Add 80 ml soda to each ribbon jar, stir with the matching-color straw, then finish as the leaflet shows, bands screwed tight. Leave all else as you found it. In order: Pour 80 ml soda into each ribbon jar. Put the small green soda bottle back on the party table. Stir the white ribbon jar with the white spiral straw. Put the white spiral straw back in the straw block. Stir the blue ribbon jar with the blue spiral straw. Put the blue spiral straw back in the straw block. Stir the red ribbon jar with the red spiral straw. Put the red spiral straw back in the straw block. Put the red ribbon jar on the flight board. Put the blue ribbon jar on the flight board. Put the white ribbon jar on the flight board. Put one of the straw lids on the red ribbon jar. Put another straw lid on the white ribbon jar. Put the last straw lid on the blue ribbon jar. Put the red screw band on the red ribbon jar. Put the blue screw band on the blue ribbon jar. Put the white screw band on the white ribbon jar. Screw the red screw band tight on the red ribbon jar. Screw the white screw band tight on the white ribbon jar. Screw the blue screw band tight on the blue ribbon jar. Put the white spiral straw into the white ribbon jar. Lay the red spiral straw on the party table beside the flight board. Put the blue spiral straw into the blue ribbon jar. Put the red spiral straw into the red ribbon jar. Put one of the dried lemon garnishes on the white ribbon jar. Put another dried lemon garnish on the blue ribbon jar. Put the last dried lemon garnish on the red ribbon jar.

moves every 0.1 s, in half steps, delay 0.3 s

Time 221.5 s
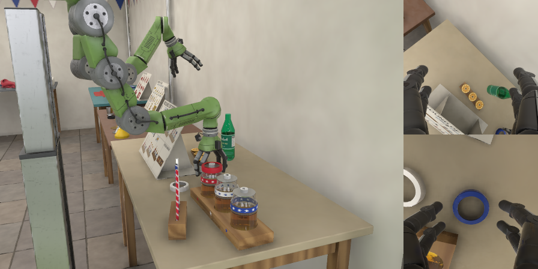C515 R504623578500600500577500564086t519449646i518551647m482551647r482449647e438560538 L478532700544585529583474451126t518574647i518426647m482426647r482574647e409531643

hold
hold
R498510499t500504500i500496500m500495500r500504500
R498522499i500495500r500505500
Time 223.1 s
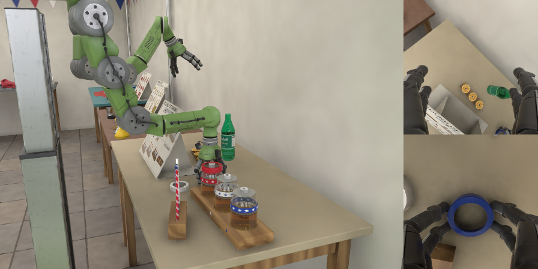C515 R504631578500600500577500564062t519460646i518538647m482538647r482461647e438560538 L478532700544585529583474451126t518574647i518426647m482426647r482574647e409531643

Rt500518496i500470492m500470493r500529493
Rt500526493i500460487m500460487r500539488
Rt500526493i500462487m500462488
Rm500463488r500538488
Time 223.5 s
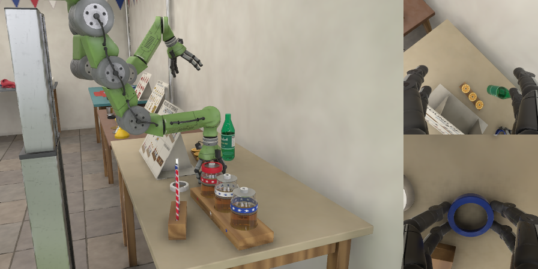C515 R505631578500600500577500564058t519462646i518537647m482538646r482462647e438560538 L478532700544585529583474451126t518574647i518426647m482426647r482574647e409531643

hold
hold
R503474495500494500500
R511448488498484499500
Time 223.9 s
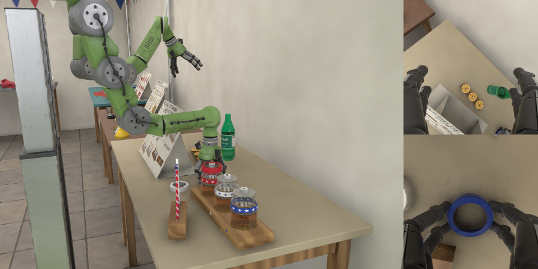C515 R504631578500600500577500564056t519463646i518535646m482536646r482463646e438560538 L478532700544585529583474451126t518574647i518426647m482426647r482574647e409531643

R530434469497458501500
R547432446496432503500
R559430436495420502500
R562430435496416500500
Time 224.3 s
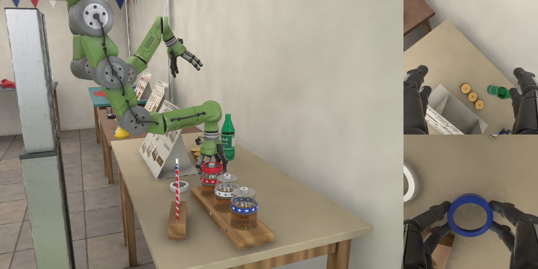C515 R506624576500600499570500571056t519463646i518535646m482536646r482463646e439560538 L478532700544585529583474451126t518574647i518426647m482426647r482574647e409531643

R562430435496416500500
R560428435493416501500
R558430434493416501500
R554432433495420502500
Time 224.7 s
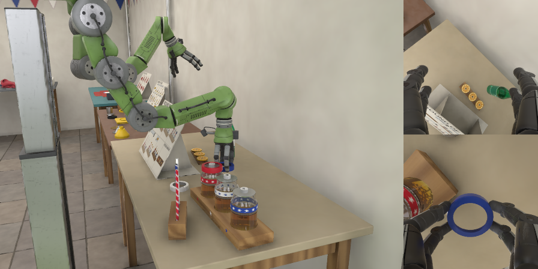C515 R519609563501600498518502598056t519463646i518535646m482536646r482463646e446557537 L478532700544585529583474451126t518574647i518426647m482426647r482574647e409531643

R541438427495432502500
R527446419496444503500
R510454410500460504500
R493464403499476506500
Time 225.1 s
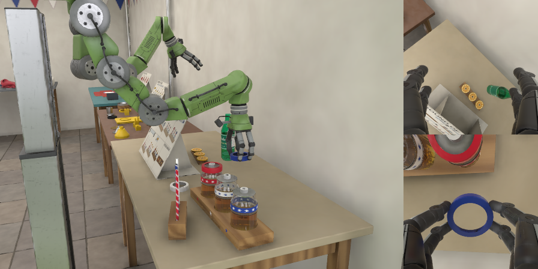C515 R531595549503600495459506591056t519463646i518535646m482536646r482463646e456551535 L478532700544585529583474451126t518574647i518426647m482426647r482574647e409531643

R482476398499482506500
R478486393501482507500
R478496393502474505500
R481504392501466503500
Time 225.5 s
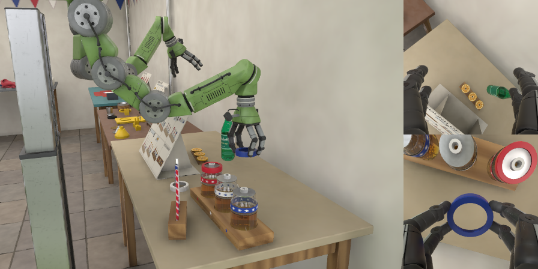C515 R533586529501600495436504577056t519463646i518535646m482536646r482463646e459548528 L478532700544585529583474451126t518574647i518426647m482426647r482574647e409531643

R483510391502456501500
R486516390503450499500
R489520394503448499500
R488524403503452499500
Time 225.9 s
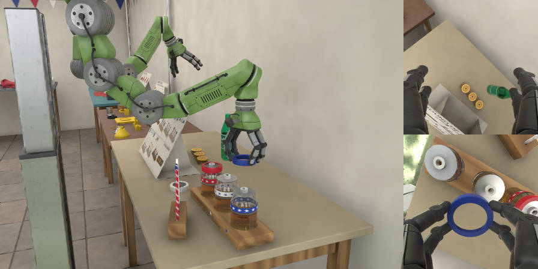C515 R528586505499600497421501561056t519463646i518535646m482536646r482463646e457546519 L478532700544585529583474451126t518574647i518426647m482426647r482574647e409531643

R493526437501470498500
R496528473499486497500
R497518496
R496504503
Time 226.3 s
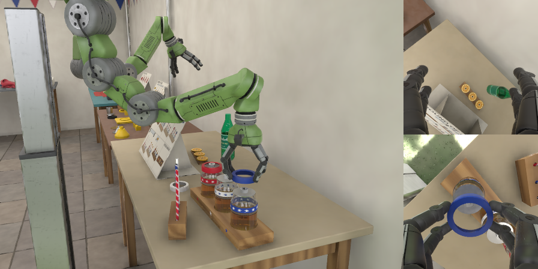C515 R526591484499600500404499529056t519463646i518535646m482536646r482463646e456546510 L478532700544585529583474451126t518574647i518426647m482426647r482574647e409531643

hold
R497498501500500500500
hold
hold
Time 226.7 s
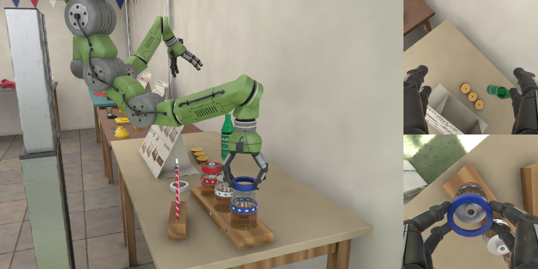C515 R526594482500600500403500526056t519463646i518535646m482536646r482463646e455547509 L478532700544585530583474451126t518574647i518426647m482426647r482574647e409531643

Rt499525493i501464488m501464488r501538488
hold
Ri501463488m501464488r501538488
R496496503i501463488m501463488r501538488
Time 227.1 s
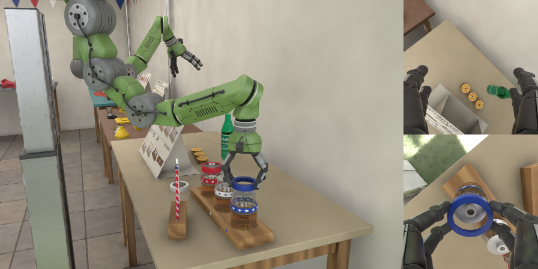C515 R526594482500600500403500526056t519463646i518535646m482536646r482463646e455547509 L478532700544585530583474451126t518574647i518426647m482426647r482574647e409531643

Ri501463488m501463488r501538488
Ri501463488m501463488r501538488
Ri501463488m501463488r501538488
Ri501463488m501463488r501538488
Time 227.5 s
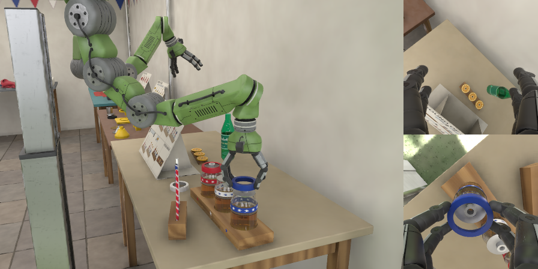C515 R526594482500600500403500526056t519463646i518535646m482536646r482463646e455547509 L478532700544585530583474451126t518574647i518426647m482426647r482574647e409531643

R497504501i501463488m501463488r501538488
R497510501i501463488m501463488r501538488
R497516501i501463488m501463488r501538488
R497520501i501463488m501463488r501538488
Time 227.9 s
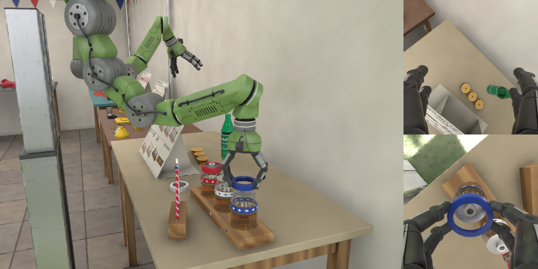C515 R526594482500600500403500526056t519463646i518535646m482536646r482463646e455547509 L478532700544585530583474451126t518574647i518426647m482426647r482574647e409531643

R498520499i501463488m501463488r501538488
R498516499i501463488m501463488r501538488
R497512501i501463488m501463488r501538488
R497506501i501463488m501463488r501538488
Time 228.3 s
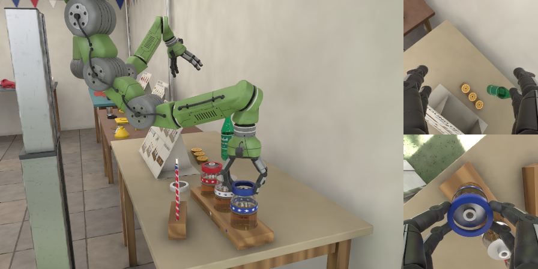C515 R526598482500600500403500526056t519463646i518535646m482536646r482463646e455548509 L478532700544585530583474451126t518574647i518426647m482426647r482574647e409531643

R497502501i501464488m501464488r501538488
Ri501464488m501464488r501538488
Ri501463488m501464488r501538488
Ri501463488m501464488r501538488
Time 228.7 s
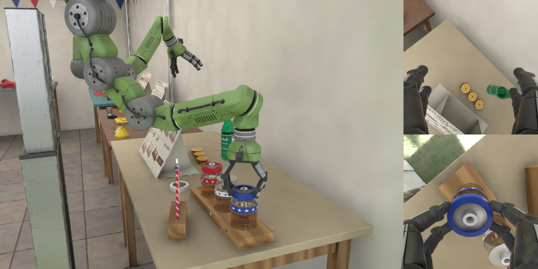C515 R526601482500600500403500526056t519463646i518535646m482536646r482463646e454549509 L478532700544585530583474451126t518574647i518426647m482426647r482574647e409531643

Ri501464488m502464488r502538488
R497500501500514500500i502464488m502464488r502538488
R497502501500540500500i502464488m502464488r502538488
R497502501500568500500i502463488m502463488r502538488
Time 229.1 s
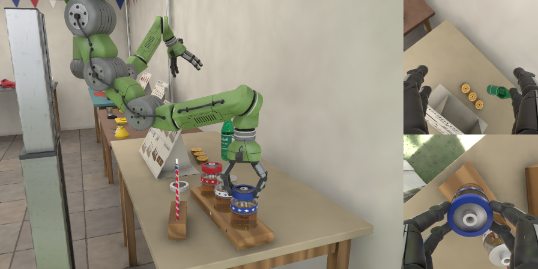C515 R526601482500600500403500526056t519463646i518535646m482536646r482463646e454549509 L478532700544585530583474451126t518574647i518426647m482426647r482574647e409531643

R497502501500588500500i502463488m502463488r502538488
R497502501500600500500i502464488m502463488r502538488
R497502501500604500500i502464488m502464488r502538488
R498502499500604500500i502464488m502464488r502538488
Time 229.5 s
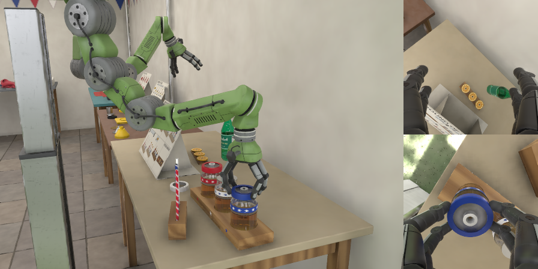C515 R526601482500600500419500559056t519463646i518535646m482536646r482463646e454549509 L478532700544585530583474451126t518574647i518426647m482426647r482574647e409531643

R498502499500604500500i502464488m502463488r502538488
R496502498500604500500i502463488m502463488r502538488
R496502498500604500500i502463488m502463488r502538488
R496502498500606500500i502463488m502463488r502538488
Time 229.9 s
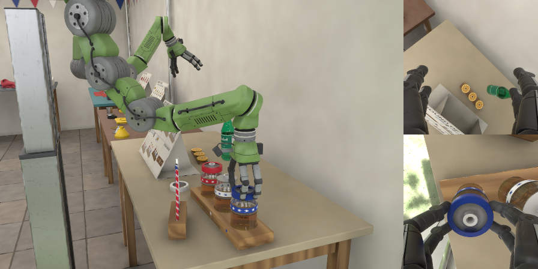C515 R526601482500600500483500598056t519463646i518535646m482536646r482463646e454550509 L478532700544585529583474451126t518574647i518426647m482426647r482574647e409531643

R496502500500604500500i502463488m502463488r502538488
R496502500500604500500i502463488m502463488r502538488
R496502500500604500500i502463488m502463488r502538488
R496502500500604500500i502463488m502463488r502538488
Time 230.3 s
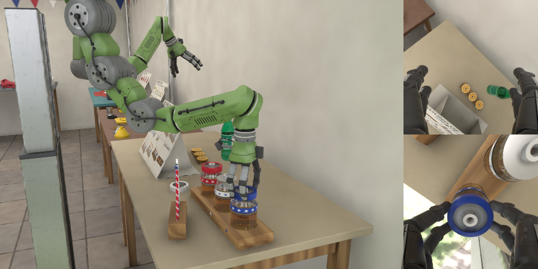C515 R526601482500600500557500582056t519463646i518535646m482536646r482463646e455551509 L478532700544585529583474451126t518574647i518426647m482426647r482574647e409531643

R496502500500604500500i502463488m502463488r502538488
R496502500500604500500i502463488m502463488r502537488
R496504500500604500500i502463488m502463488r502537488
R496504500500582500500i502463488m502463488r502537488
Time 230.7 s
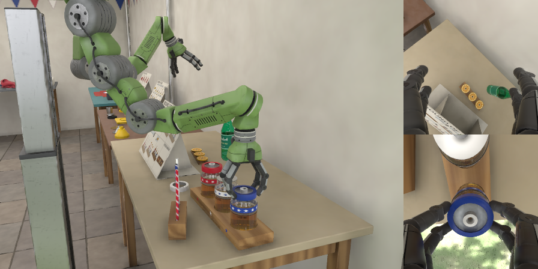C515 R526601482500600500598500519056t519464646i518535646m482536646r482463646e455551509 L478532700544585530583474451126t518574647i518426647m482426647r482574647e409531643

R496502500500542500500i502463488m502463488r502537488
Ri502463488m502463488r502537488
Ri502463488m502463488r502537488
Ri502463488m502463488r502537488
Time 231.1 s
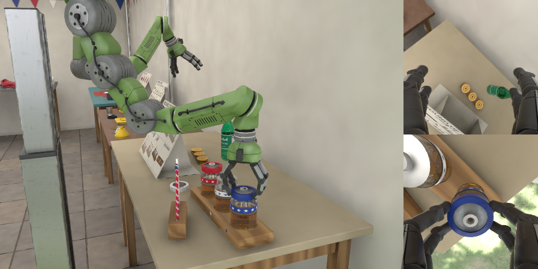C515 R526601482500600500590500456056t519464646i518535646m482536646r482463646e455552509 L478532700544585530583474451126t518574647i518426647m482426647r482574647e409531643

R497498501500500500500i502463488m502463488r502537488
Ri502463488m502463488r502537488
Ri502463488m502463488r502537488
Ri502463488m502463488r502537488
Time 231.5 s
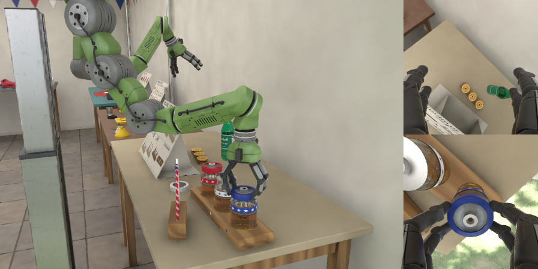C515 R526601482500600500589499454056t519464646i518535646m482536646r482463646e455552509 L478532700544585530583474451126t518574647i518426647m482426647r482574647e409531643

Rt499515497i501477495m501477495r501524495
Rt500503500i500496500m500496500r500504500
Rt500499500i500501500m500501500r500499500
Rt500498500i500501500m500501500r500498500
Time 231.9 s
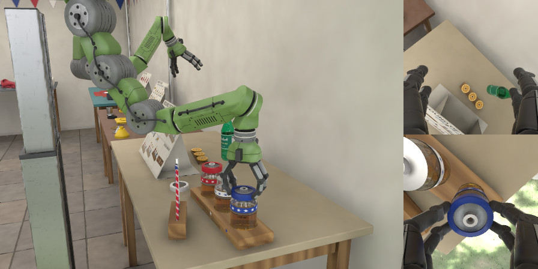C515 R526601482500600500589499454056t519464646i518535646m482536646r482463646e455552509 L478532700544585530583474451126t518574647i518426647m482426647r482574647e409531643

Rt500498500i500501500m500501500r500498500
Rt500497500i500501500m500501500r500498500
Rt500493500i500508500m500507500r500493500
Rt500488500i500515500m500514500r500488500
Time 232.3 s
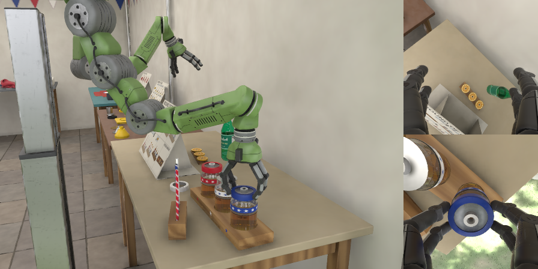C515 R526601482500600500589500454061t519462646i518538647m482539647r482461647e455552509 L478532700544585530583474451126t518574647i518426647m482426647r482574647e409531643

R498498499i500513500m500512500r500490500
Ri500507500m500506500
Ri500501500
hold
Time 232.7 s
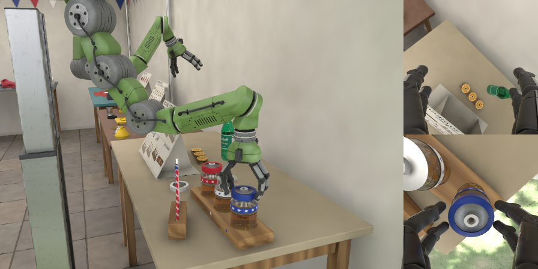C515 R526601482500600500589500454080t519452646i518548647m482548647r482453647e455552509 L478532700544585530583474451126t518574647i518426647m482426647r482574647e409531643

hold
hold
R496490503
R493472505500496500500
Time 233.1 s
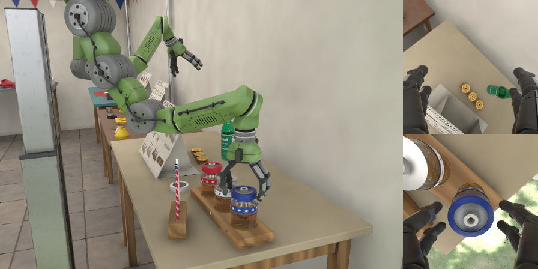C515 R526601482500600500589500454087t519449646i518552647m482552647r482449647e455552509 L478532700544585530583474451126t518574647i518426647m482426647r482574647e409531643

R482462520498482499500
R463468553494456494500
R445480582489434492500
R436486595487422491500
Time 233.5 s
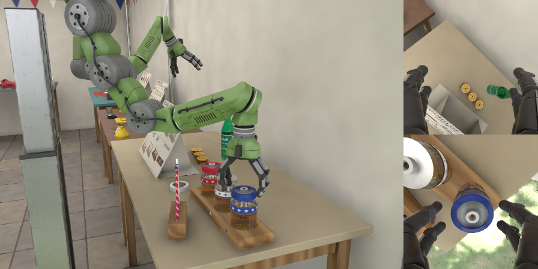C515 R526597483501600499590499457087t519449646i518552647m482551647r482449647e455552509 L478532700544585530583474451126t518574647i518426647m482426647r482574647e409531643

R433488600487418491500
R434490598487418491500
R435494597490420490500
R433496596492424489500
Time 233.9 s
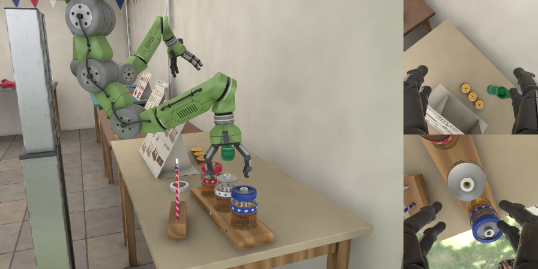C515 R515593500510599493599491506087t519449646i518552647m482551647r482449647e440558518 L478532700544585530583474451126t518574647i518426647m482426647r482574647e409531643

R431500595499434488500
R433506591509454487500
R433516591516470486500
R435528588521482491500
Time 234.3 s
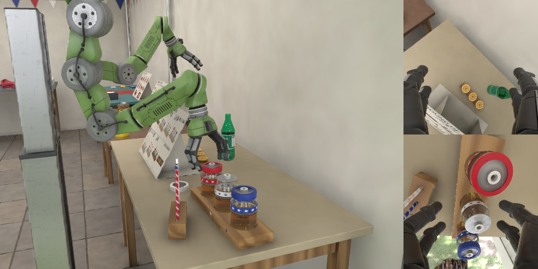C515 R501592522522597494579486560087t519449646i518552647m482551647r482449647e419561524 L478532700544585529583474451126t518574647i518426647m482426647r482574647e409531643

R440540583516488500500
R450556577508490511500
R456572574498490521500
R461580572490488527500
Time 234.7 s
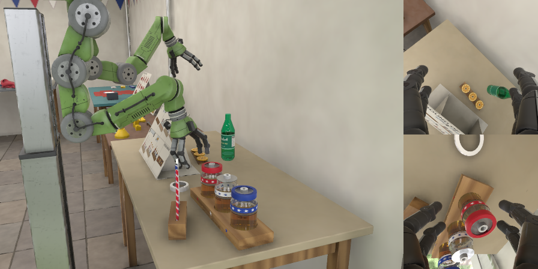C515 R487596541530595509564473572087t519449646i518552647m482551647r482449647e399561521 L478532700544585529583474451126t518574647i518426647m482426647r482574647e409531643

R467578566488488527500
R470568556489490526500
R475552543491492520500
R482534529494494515500
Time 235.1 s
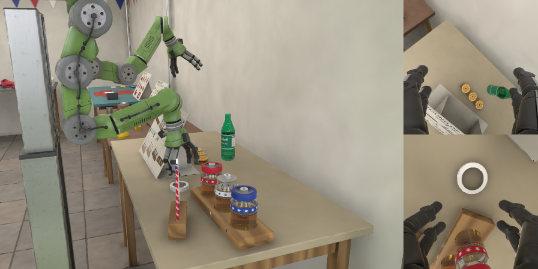C515 R478611557514599506561486578087t519449646i518552647m482551647r482449647e401562517 L478532700544585530583474451126t518574647i518426647m482426647r482574647e409531643

R487518516
R493508505500498504500
hold
hold
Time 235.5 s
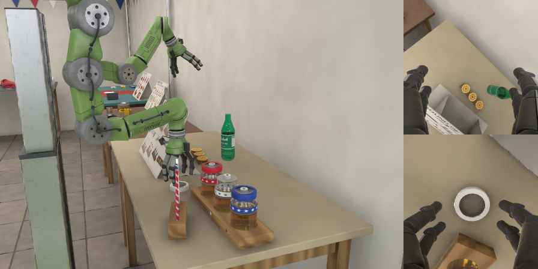C515 R473621566500600500557500582087t519449646i518552647m482551647r482449647e410563521 L478532700544585529583474451126t518574647i518426647m482426647r482574647e409531643

hold
hold
hold
R499500497
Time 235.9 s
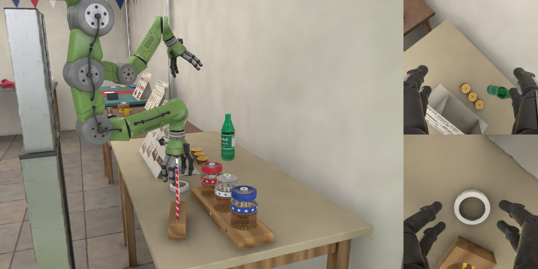C515 R473622566499600500557501582087t519449646i518552647m482551647r482449647e411563521 L478532700544585529583474451126t518574647i518426647m482426647r482574647e409531643

hold
hold
R500512500t499503501m500499500r500501500
R500524500501502498500t499506501i500496500m500496500r500505500
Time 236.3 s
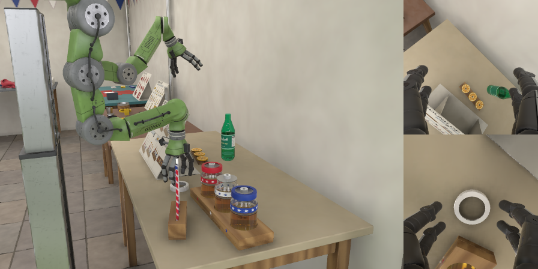C515 R473622566499600500557501582087t519449646i518552647m482551647r482449647e411563521 L478532700544585529583474451126t518574647i518426647m482426647r482574647e409531643

R501532498t500506500
R501534498t500503500m500496500r500505500
R501528498i500496500m500495500r500505500
R500518500i500496500r500505500
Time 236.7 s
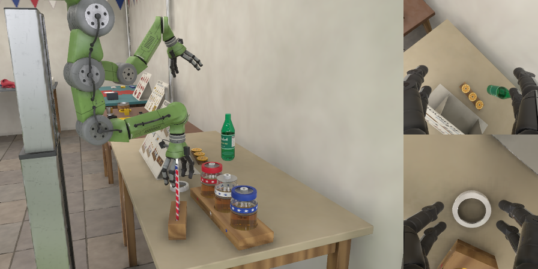C515 R473626566500600500558500582081t518453647i518550647m482550647r482452647e411564521 L478532700544585529583474451126t518574647i518426647m482426647r482574647e409531643

Rt500501500i500496500m500495500r500505500
Rt500502500i500496500m500495500r500505500
Rt500503500i500496500m500495500r500505500
Rt500504500i500496500m500495500r500505500
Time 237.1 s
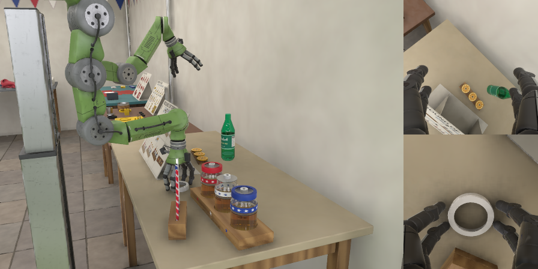C515 R474631566500600500558500582075t518454647i518545647m482545647r482457647e411564522 L478532700544585529583474451126t518574647i518426647m482426647r482574647e409531643

Rt500504500i500495500m500495500r500505500
Rt500505500i500495500m500500499r500501500
Rt500505500i500495500m500501500r500499500
Rt500505500i500500499m500501500
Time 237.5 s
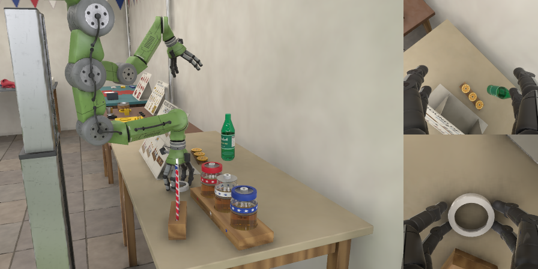C515 R474631566500600500558500582068t518458647i518541647m482540647r482462647e411564522 L478532700544585529583474451126t518574647i518426647m482426647r482574647e409531643

Rt500505500
Rt500507498i500488498m500488498r500512498
Rt500516496i500472494m500473494r500526494
Rt500525492i500459487m500461488r500537488
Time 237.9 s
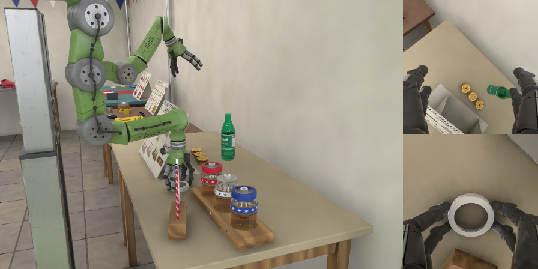C515 R474631566500600500558500582061t518463647i518540647m482541647r482461647e411564522 L478532700544585529583474451126t518574647i518426647m482426647r482574647e409531643

Rt500525493m500463489r500537488
Rt500525493i500462488
hold
hold
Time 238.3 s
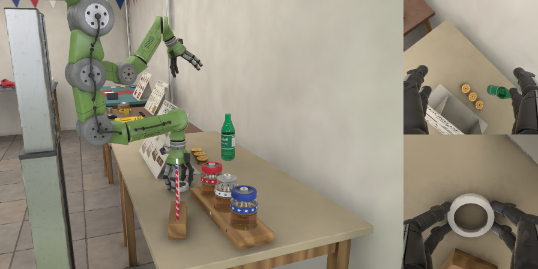C515 R474631566500600500558500582056t519465646i518537646m482537646r482463646e411564521 L478532700544585529583474451126t518574647i518426647m482426647r482574647e409531643

R497472496500496500500
R499442493498490499500
R501418485496472498500
R501402478496452498500
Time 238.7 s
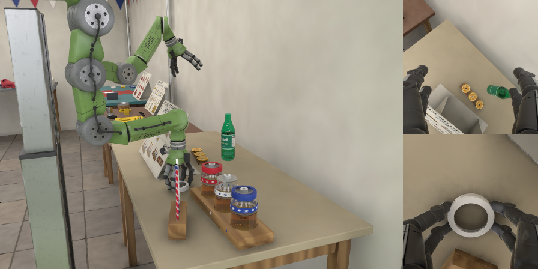C515 R474631566500600500557500582056t519465646i518537646m482537646r482463646e411564521 L478532700544585529583474451126t518574647i518426647m482426647r482574647e409531643

R504396471495442497500
R512402468494440494500
R526414464493436492500
R540428455494434490500
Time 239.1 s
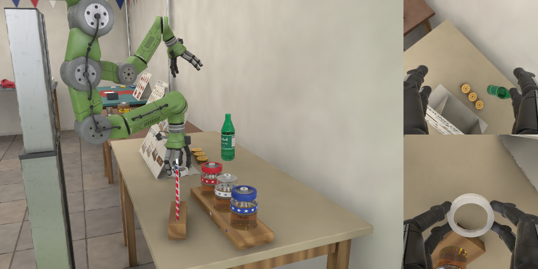C515 R474612563502600499534500594056t519465646i518537646m482537646r482463646e410563521 L478532700544585529583474451126t518574647i518426647m482426647r482574647e409531643

R555442448494430486500
R567454443494428481500
R573460439495426479500
R577462437495424479500
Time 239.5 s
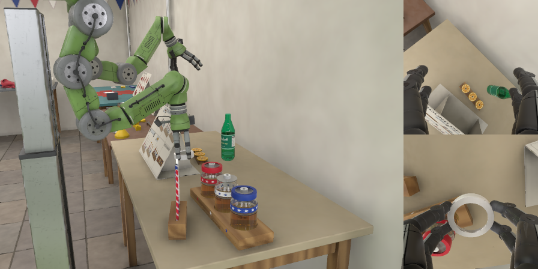C515 R481595554510599498487503599056t519465646i518537646m482537646r482463646e410560522 L478532700544585529583474451126t518574647i518426647m482426647r482574647e409531643

R578462435494426477500
R576466434495428479500
R568476432493434487500
R561486428491444495500
